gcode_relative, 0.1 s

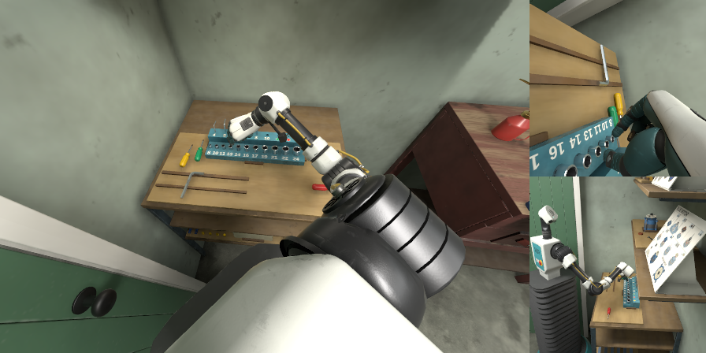R 515 -338 114, 50 3 -86, 14 98 12, 8, tips 15 30 124, 15 63 125, 6 44 74, -10 41 66, -21 39 59. Base. Head -43 55. Camera 44 -54 658, 42 -38 -82, -68 -74 0

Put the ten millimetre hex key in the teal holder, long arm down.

G91 G1 X2.6 Y12.7 Z-1.1 A0.5 B3.2 C-2.2 S8.2
